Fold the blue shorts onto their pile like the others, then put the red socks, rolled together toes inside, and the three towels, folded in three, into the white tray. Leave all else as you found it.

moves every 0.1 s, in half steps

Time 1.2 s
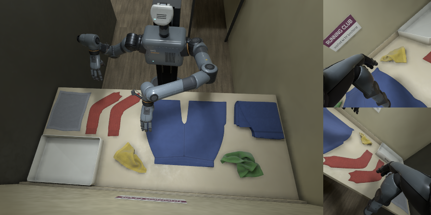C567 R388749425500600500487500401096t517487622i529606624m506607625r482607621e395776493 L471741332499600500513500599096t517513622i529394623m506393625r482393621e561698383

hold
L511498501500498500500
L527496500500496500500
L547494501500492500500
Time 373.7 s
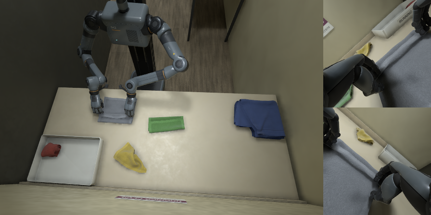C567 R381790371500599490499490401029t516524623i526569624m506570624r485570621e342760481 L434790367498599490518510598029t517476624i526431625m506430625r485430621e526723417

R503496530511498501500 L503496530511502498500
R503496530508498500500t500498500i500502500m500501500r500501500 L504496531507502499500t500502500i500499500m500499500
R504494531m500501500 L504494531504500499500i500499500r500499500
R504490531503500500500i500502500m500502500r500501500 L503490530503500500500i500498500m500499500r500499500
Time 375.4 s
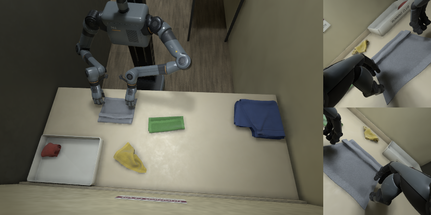C567 R383783388500600501501501400036t517521623i526573625m506573625r485573621e338759487 L436783382500600500520500598035t516479624i526427625m506427625r485427621e531718419

R500492476506498500500t500504500i500498500m500499500 L493492477506502500500
R497492470507498499500t500502500m500498500r500498500 L494492470509502498500t501499500r500502500
R497492467508498500500t500505500i500497500r500499500 L495492467509502498500i500501500m500501500r500501500
R497494467508498500500t499500500i500499500r500498500 L492492467510502499500t500499500r500501500
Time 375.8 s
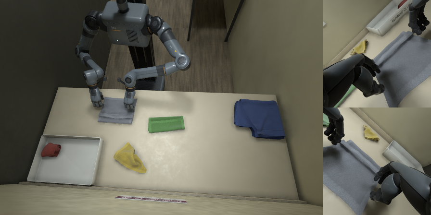C567 R382782382500600506502506400031t517523623i526571625m506571624r485572621e339758479 L435781377501600505522495598034t517478624i526428625m506428625r485429621e529716416

R499494466508498500500t500503500i500498500m500499500r500499500 L493496466510500499500t500495499i500503499m500501499
R497494467508500500500t500499500i500499500m500499500r500499500 L493494466509500498500t500498500i500502500m500502500r500502500
R496496466508500500500t500503500i500498500r500499500 L493496466509502498500t500496500i500502500e482486486
R499498466508498500500t500500501i500499500m500498500r500498500 L493498466509502498500t500500501e484486488
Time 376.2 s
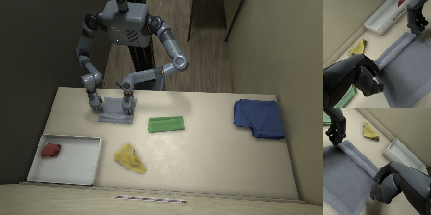C567 R381781374500599513503513401028t517525623i526569625m506570624r485570621e341756470 L433780369503599512522487597029t517475623i526431625m506430625r485430621e525714414

R499498466508498500500t500503500i500498500m500499500 L495498467509502498500t500497500i500502500r500501500e481490488
R499498466508498500500t499500500i500499500m500498500 L496498466510502499500t500500499i500499500r500501500
R499500466508498500500t500499500 L496500466510500499500t500500499i500501500m500502500
R497502467508500500500t500499500m500501500r500499500 L495500467507500499500t500501500r500501500
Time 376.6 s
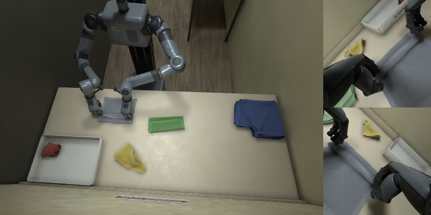C567 R381780367499598520504520402026t517526624i525568625m506568624r485569621e344752461 L432780362504598520523479595027t517474623i526431625m506431625r485431621e520713411

R496504466510500502500m500499500 L496502466509500498500t500497500i500502500m500501500
R497506467510500502500t500501500m500499500r500499500 L496506466509500498500t500500501m500501500r500501500
R497510467508500500500t500505499i500498500 L497512467509500498500t500498500i500502500m500501500
R499516472508500500500t500501500i500501500 L499516472509500498500t500501500i500501500
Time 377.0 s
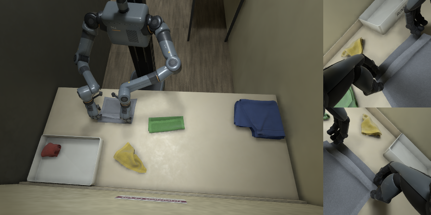C567 R380782360499596528504528404024t517527623i525567625m506568624r486568621e347748453 L431782355506596527523472593024t517473624i525433625m506432625r486432621e514713409

R498524480506500500500i500500501 L498522480507500499500i500499500
R499528490503500500500i500501500 L499528490i500499500
R501530499i500499500 L501532499
R501526504 L500528506500500500500
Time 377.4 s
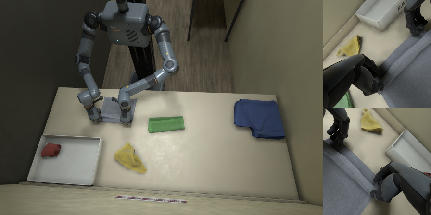C567 R380788357499595531504531405024t517527623i525567625m506567624r486568621e350748450 L431788353507595530523469592024t517474623i525433625m506433625r486432621e510716408

R500520518 L502518517
R501510528497500500500 L503508530497500500500e518498505
R501502534494500500500 L502504536493500501500
R502500536492500500500 L502500536491500502500
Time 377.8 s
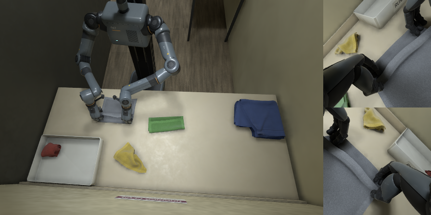C567 R380791362499596530504530405024t517527623i525567625m506567624r486568621e348751456 L431790357507595529523470593024t517474623i525433625m506433625r486432621e513717409

R502500536492500500500 L505502536491500502500
R502502536492500500500 L504502534491500502500
R504502534492500500500 L502502536493500501500
R502502536492500500500t500499500i500501500 L502500536493500501500
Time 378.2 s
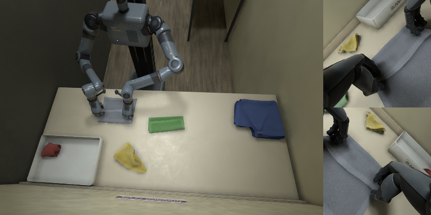C567 R381791370499598522504522403024t517527623i525567625m506567624r486568621e344755465 L432791365505598522523478595024t517474623i525433625m506433625r486432621e519718412

R502500536492500500500e481508539 L502502536493500501500
R502502536492500500500t500499500r500501500 L504502534493500501500t500501500i500499500m500499500
R504502534493500498500 L504502534493500504500
R503502533494500500500 L504502534494500503500
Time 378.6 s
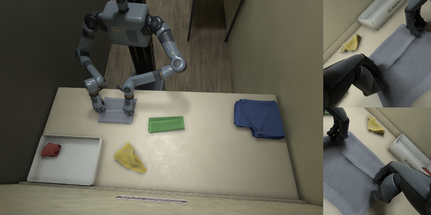C567 R382791376499599516504516401025t517526624i525568625m506567624r486568621e341757474 L433791371504599516523483596025t517474623i525432625m506432625r486432621e523719414

R501500526494500500500 L503502527494500500500e511500506
R502502520 L500502518496500501500e506498503
L500500508
R500500503500500500500
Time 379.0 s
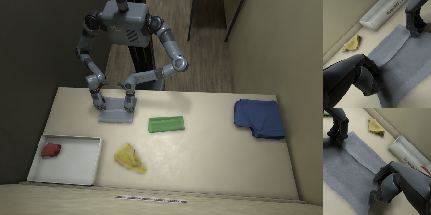C567 R382792382499599513504513401025t516526624i525568625m506567624r485569621e340758478 L433791377502599512523487596026t517475623i525432625m506432625r486432621e525720415

hold
hold
R500498506499500501500t500499500i500501500m500501500r500501500 L501498507497500500500t500501500i500499500m500499500r500499500
R499496511496502501500t500497500i500503500m500503500r500502500 L504496513494498500500t500502500i500498500m500497500r500497500
